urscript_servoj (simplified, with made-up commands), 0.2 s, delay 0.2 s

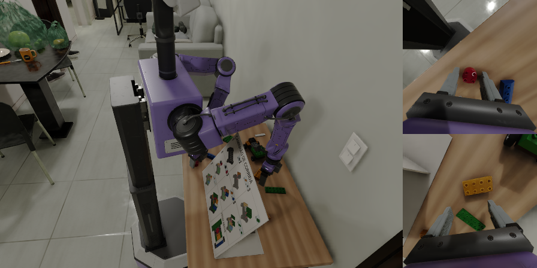R joints 115 9 15 102 -43 -26 110, 456 -193 46, 0 0 -100, 84 55 0, 80. L joints 91 -9 45 119 -86 -64 86, 169 19 19, -8 15 -99, 87 48 0, 48. Torso joints 805. Base. Camera -88 -759 934, 25 71 -66, 95 -31 3
right: servoj([2.0102, 0.1531, 0.2554, 1.7732, -0.7563, -0.4485, 1.9115])
right: rq_move(37)
left: servoj([1.5828, -0.1567, 0.7863, 2.0819, -1.5091, -1.1162, 1.5073])
left: rq_move(124)
set_torso([0.805])
set_base([0.000, 0.000, 0.0000])

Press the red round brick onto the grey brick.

left: rq_move(205)
set_base([0.000, 0.000, 0.0006])
